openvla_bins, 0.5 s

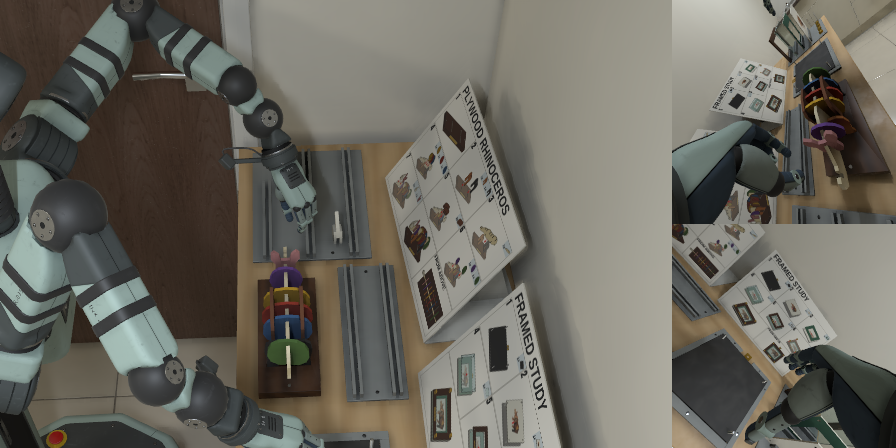R -77 321 1388, -1 65 76, 100 -4 5, 81, tips 13 -10 103, 18 89 104, 3 90 105, -11 90 102. L -74 -3 1785, 3 67 74, -60 -58 55, 12, tips 12 -22 104, 13 -56 105, 5 -37 62, -8 -34 55. Base. Camera 1522, 1 -65 -76

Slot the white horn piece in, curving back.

128 128 128 128 128 128 255 128 128 128 128 128 128 128 128 128 128 128 128 148 118 157 130 79 74 37 128 128 128 128 128 128 128 128 128 128 128 128 128 128 128
